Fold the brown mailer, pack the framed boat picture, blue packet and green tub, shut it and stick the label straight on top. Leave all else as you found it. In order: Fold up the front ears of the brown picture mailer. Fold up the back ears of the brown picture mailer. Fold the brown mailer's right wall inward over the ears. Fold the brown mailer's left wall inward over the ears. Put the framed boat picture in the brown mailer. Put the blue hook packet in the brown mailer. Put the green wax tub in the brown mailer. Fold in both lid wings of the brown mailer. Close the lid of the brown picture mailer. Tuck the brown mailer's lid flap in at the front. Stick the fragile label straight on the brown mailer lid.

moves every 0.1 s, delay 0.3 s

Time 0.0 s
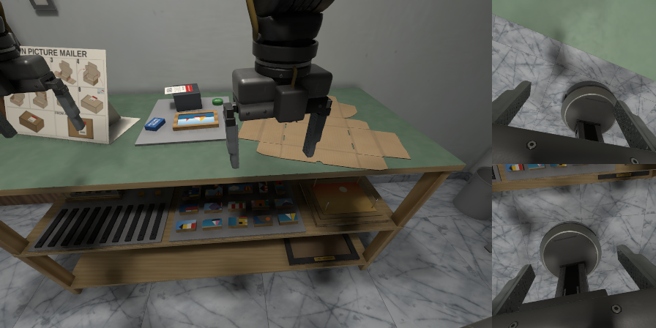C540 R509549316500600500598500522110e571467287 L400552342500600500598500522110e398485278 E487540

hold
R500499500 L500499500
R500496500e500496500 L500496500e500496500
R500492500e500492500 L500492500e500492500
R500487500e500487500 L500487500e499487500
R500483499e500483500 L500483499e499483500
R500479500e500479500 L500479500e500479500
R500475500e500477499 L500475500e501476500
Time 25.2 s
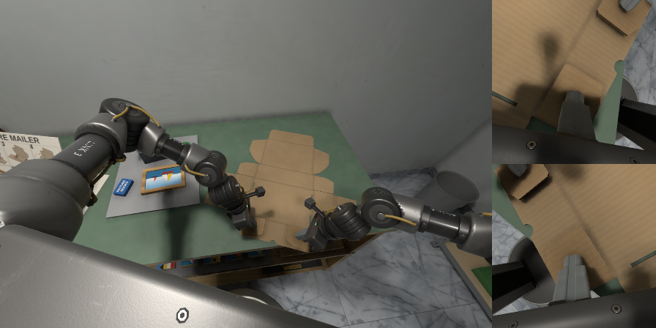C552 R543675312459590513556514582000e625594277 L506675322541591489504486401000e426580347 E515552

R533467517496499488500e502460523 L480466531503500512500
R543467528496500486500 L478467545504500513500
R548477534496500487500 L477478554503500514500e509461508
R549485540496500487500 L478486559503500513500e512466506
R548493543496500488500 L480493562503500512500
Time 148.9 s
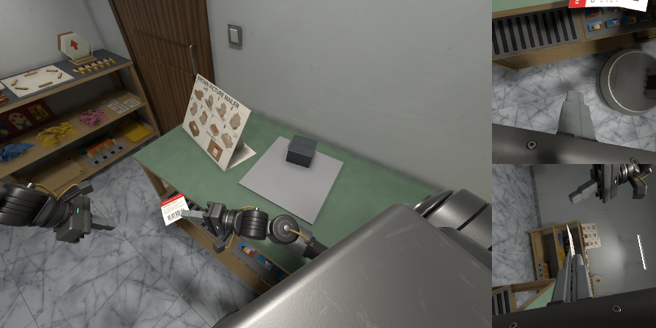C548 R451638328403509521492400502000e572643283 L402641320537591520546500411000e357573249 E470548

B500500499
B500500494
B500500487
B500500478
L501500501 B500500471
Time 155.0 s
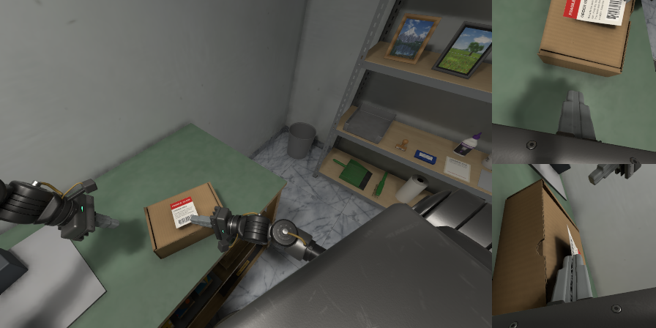C548 R455654333404515524489403520000e574643282 L408642326538590520546500411000e361572256 E470548

L547512538
L547513538
L547516537500500500500
L537520527
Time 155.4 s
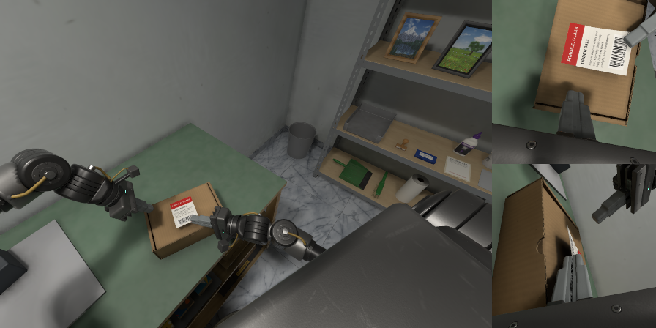C548 R454654332404515524489403520000e574643281 L427647340538591519546500411000e375575272 E470548

L524522516
R499500500 L510519506
L502513501
L499508499
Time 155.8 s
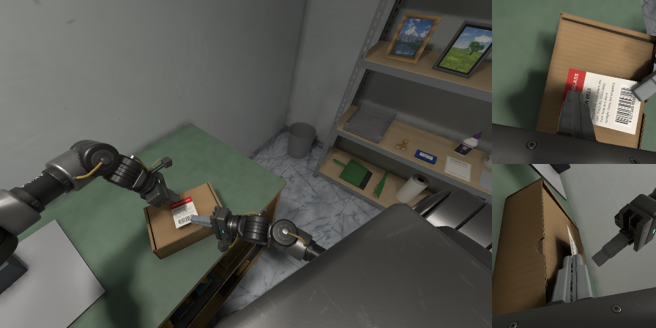C548 R454654332404515524490403520000e573643280 L441654351538591519546499411000e390578283 E470548

R500500501500500500510 L500506500
R501500501500500500509 L501504501
L500504500
R500500500
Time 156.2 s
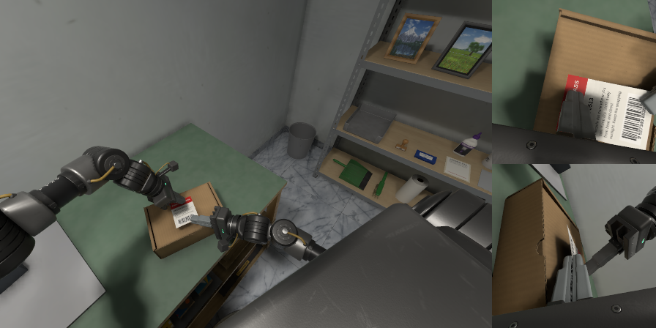C548 R454654333404515524489403520000e574643281 L443658352538591519546500411000e393580284 E470548

R501500499
R506498497
R513497493
R519495488
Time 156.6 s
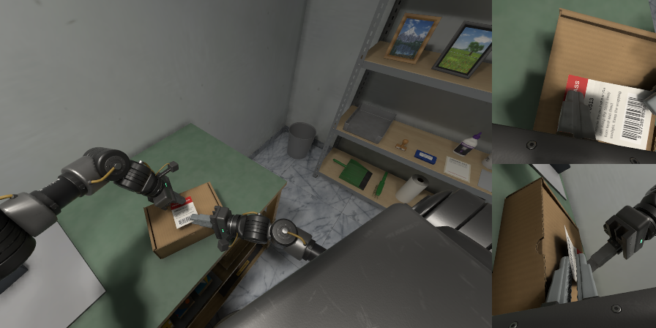C548 R454654333404515524489403520008e573643282 L443658352538591520546500411000e393581284 E470548

R521494485
R515495489
hold
hold
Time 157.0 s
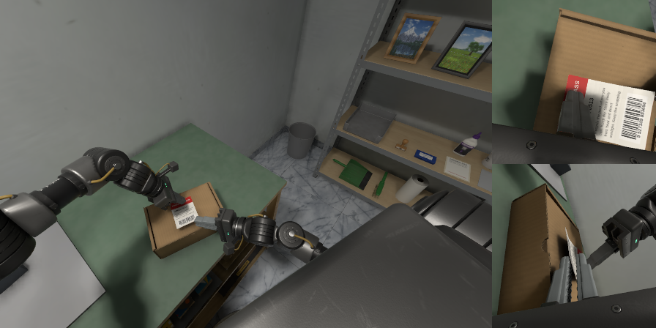C548 R460652329404516524489403520008e580642278 L443658352538591520546500411000e393581284 E470548

hold
hold
hold
R501500501
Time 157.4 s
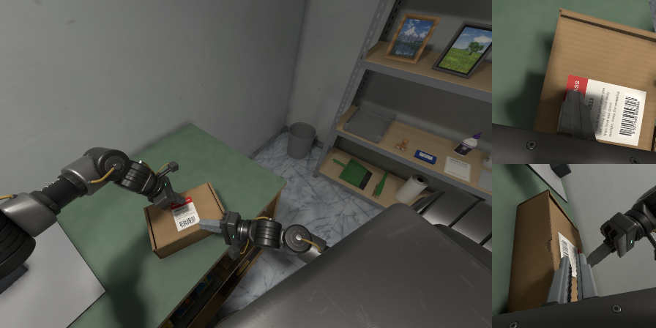C548 R462652327404515524489403520008e582641277 L443658352538591520546500411000e393581284 E470548

hold
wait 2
R491499502502507497503
R482496504504514492492
R476494504505518489500
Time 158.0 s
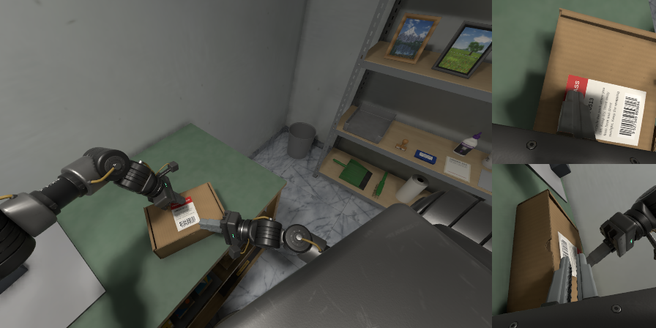C548 R462652328404515524489403520008e582641277 L443658352538591520546500411000e393581284 E470548

R476494507505518487500
R475497515502515485500
R474500524498512483500
R474505533493507482500e438502512
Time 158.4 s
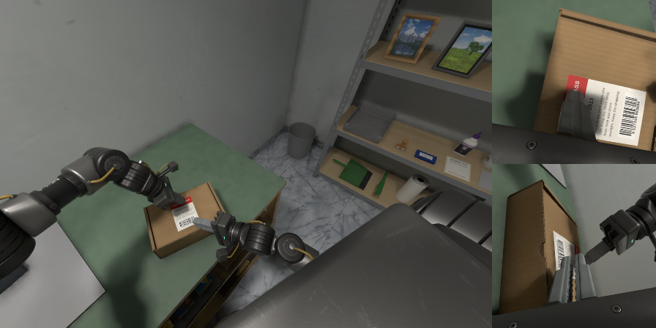C548 R456650329412523541483403517000e568645265 L443658352538591520546500411000e393581284 E470548

R476509535490504482500e446500528
R483513529492501487500e464498530
R491517519495500492500
R497516508
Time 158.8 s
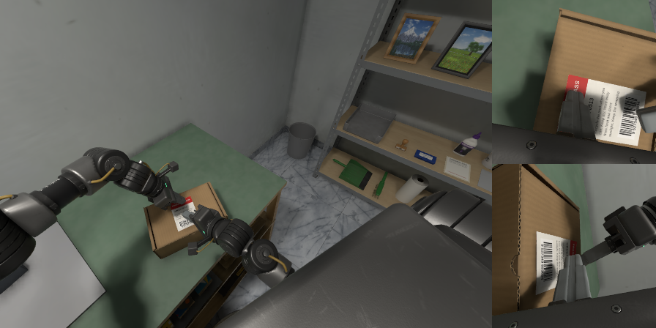C548 R447651339425543551465410524000e545646267 L443658352538590520546500411000e393581284 E470548

R499510503
R500507500
R502505498
R506505490
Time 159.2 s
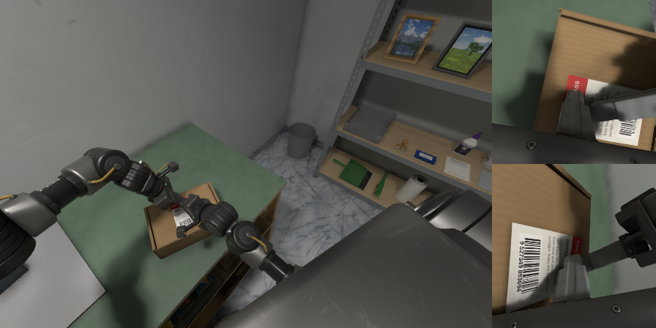C548 R443656345430553548456415530000e541646272 L442658352538591520546500411000e393581284 E470548

R511505481
R514506473499500499500
R516506470
R516505470
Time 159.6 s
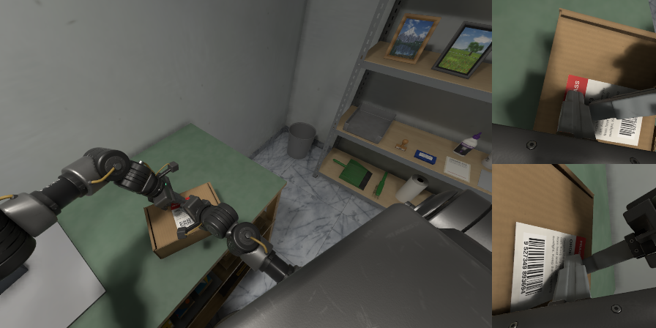C548 R443657345430552549457415529000e542646272 L443658352538590520546500411000e393581284 E470548

R514505473e513499473
R509505481
R504504490
hold
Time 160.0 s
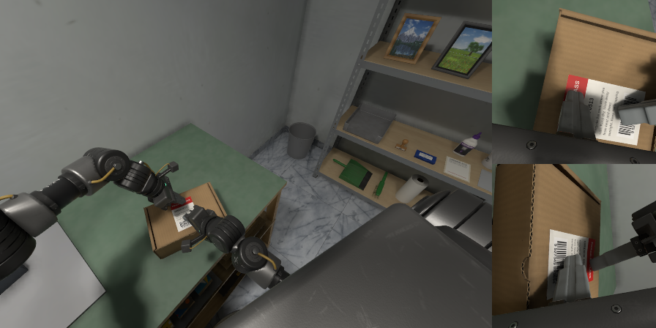C548 R448657335430551549458414529000e548646263 L443658352538590520546500411000e393581284 E470548

R501504497
hold
R505494502499499499510 L494494496500500500510
R511477510498497498506 L485477488500500499506
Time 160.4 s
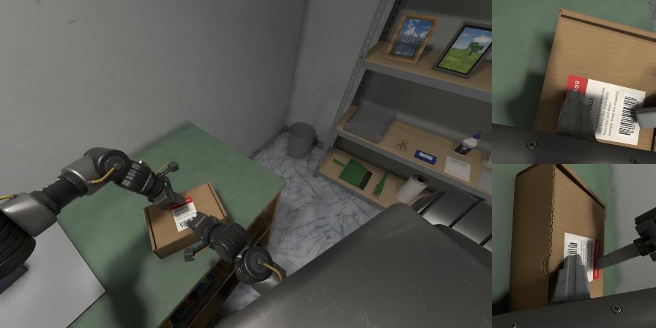C548 R451657331430552549457414529000e550645258 L443658352538591520546500411000e393581284 E470548

R521465520499495499509 L473465478501500498509
R531467526499493499500 L466467469502500497500
R540477529500492499513 L462476463502500496513
R545481531499491498500 L460480461502500495500
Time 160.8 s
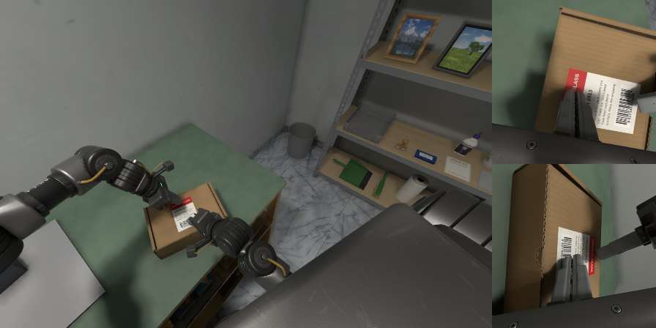C548 R454650334429553546455415529002e553646265 L438651348539590520546500411002e385578280 E470548

R548483532498491498506 L459481459502500495506
R550483532498490498500 L457482457502500495500
R548483531498490498506 L458481457502501494506
R548480531499490498500 L457480457502501494500
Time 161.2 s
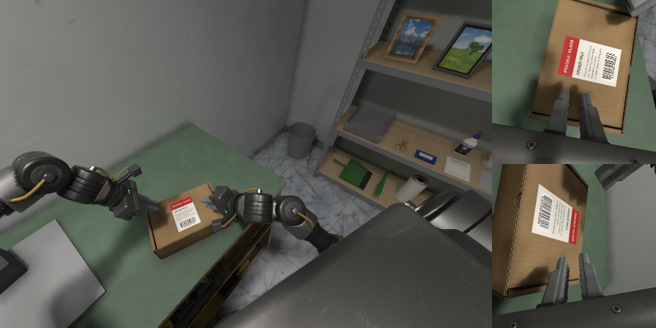C548 R471642345426554539451416524021e576638299 L422642333543587523547501411021e366577262 E470548

R545481529499491498503 L461482460502501495503
R537486524499492499500 L468486468502500497500
R525490517499495499500 L478491478501500497500
R513495508 L489495489
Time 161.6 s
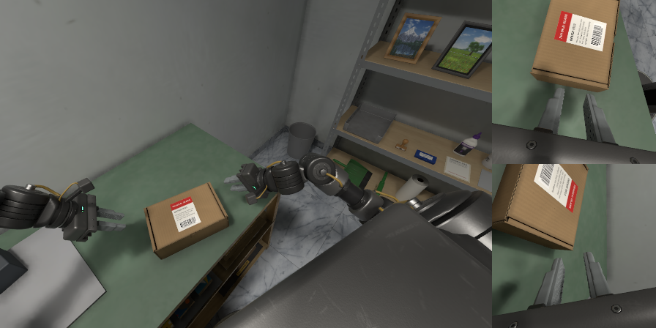C548 R487636356423556530447417520030e592625315 L408636320548584526546500411030e356575247 E470548

R504498503500499500500
hold
hold
hold
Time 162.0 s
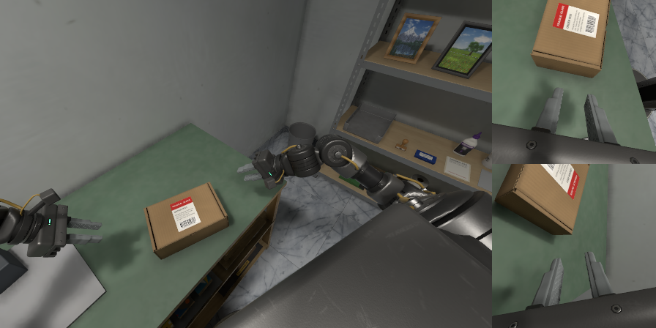C548 R496632361422557525445418517030e602614320 L400632312551582527546500411030e350573234 E470548

hold
hold
R500500499
hold
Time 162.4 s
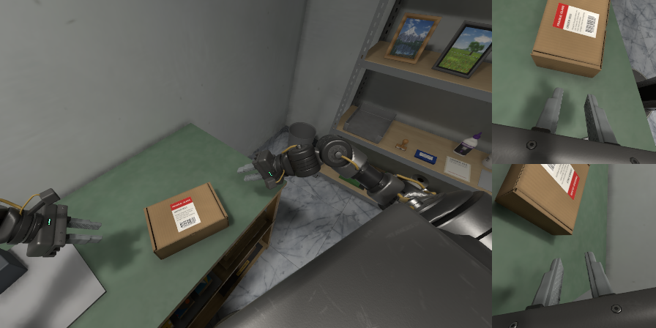C548 R496632361422557525445418517030e602614320 L400632312551582526546500411030e350573234 E470548

hold
hold
hold
hold
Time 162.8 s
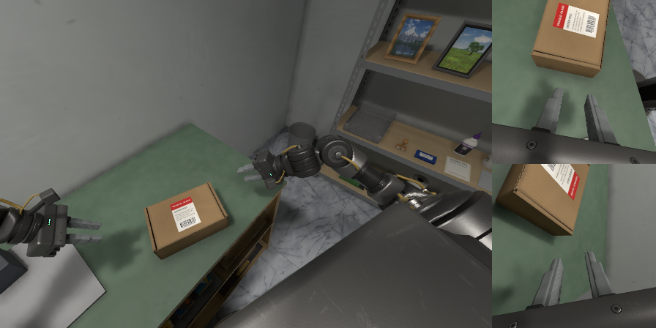C548 R496632361422557525445418517030e602614320 L400632312551582526546500411030e350573234 E470548

hold
hold
hold
hold
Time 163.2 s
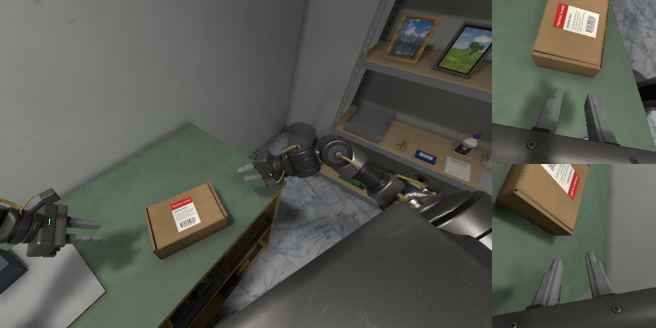C548 R496632361422557525445418517030e602614320 L400632312551582526546500411030e350573234 E470548

done
